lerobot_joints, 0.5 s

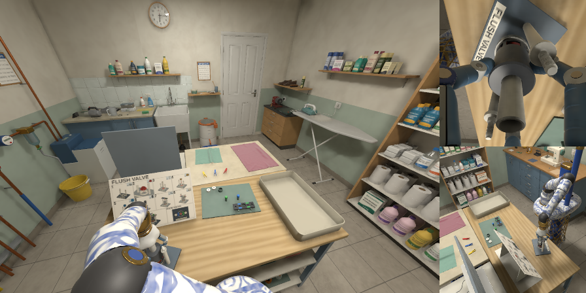R joints -79 47 -50 101 44 54 36, 405 323 925, 0 0 -100, 90 -44 0, 50, tips 0 -33 145, 26 16 145, -30 17 145. Torso joints 575. Base. Camera 27 128 1624, 83 -22 -51, -25 -97 0
{"j1.pos": -78.6, "j2.pos": 47.0, "j3.pos": -49.8, "j4.pos": 101.2, "j5.pos": 43.8, "j6.pos": 53.7, "j7.pos": 36.2, "grip.pos": 35, "thumb_x.pos": 0.0, "thumb_y.pos": -33.0, "thumb_z.pos": 145.0, "index_x.pos": 26.4, "index_y.pos": 16.2, "index_z.pos": 145.0, "middle_x.pos": -29.6, "middle_y.pos": 17.5, "middle_z.pos": 144.9, "t1.pos": 574.7, "forward.pos": 0.0, "left.pos": 0.0, "turn_left.pos": 0.0}

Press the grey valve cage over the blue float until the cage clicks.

{"j1.pos": -79.0, "j2.pos": 46.3, "j3.pos": -50.0, "j4.pos": 101.6, "j5.pos": 43.3, "j6.pos": 53.9, "j7.pos": 36.3, "grip.pos": 25, "thumb_x.pos": 0.0, "thumb_y.pos": -21.0, "thumb_z.pos": 143.1, "index_x.pos": 6.7, "index_y.pos": 4.3, "index_z.pos": 138.3, "middle_x.pos": -8.5, "middle_y.pos": 4.6, "middle_z.pos": 138.2, "t1.pos": 575.2, "forward.pos": 0.0, "left.pos": 0.1, "turn_left.pos": 0.0}
